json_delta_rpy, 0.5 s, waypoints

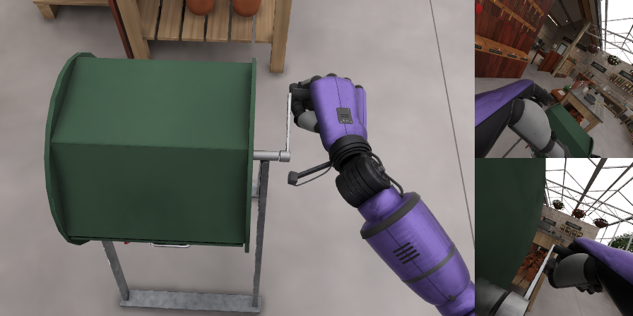R 785 -676 713, 59 -21 -78, 57 -57 59, 0, tips 60 115 178, 36 74 112, 9 70 112, -17 66 103, -39 65 97. L 638 23 1190, 19 -91 -38, -97 -22 4, 168, tips 26 18 216, 37 -182 218, 7 -183 219, -22 -184 213, -49 -181 180. Camera 387 -99 1746, 34 -30 -89, -67 -74 -1

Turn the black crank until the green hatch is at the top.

{"right": {"position": {"x": 4.9, "y": -3.5, "z": -50.9}, "rotation": {"roll": 0.9, "pitch": 1.7, "yaw": 0.0}, "thumb": {"thumb_x": -0.1, "thumb_y": 0.0, "thumb_z": 0.3}, "index": {"index_x": 0.7, "index_y": 1.8, "index_z": -6.9}, "middle": {"middle_x": -0.1, "middle_y": 0.0, "middle_z": -0.4}, "ring": {"ring_x": -0.1, "ring_y": 0.0, "ring_z": -0.3}, "little": {"little_x": 1.0, "little_y": 1.0, "little_z": -2.0}}, "left": {"position": {"x": 0.1, "y": -0.3, "z": 0.2}}}
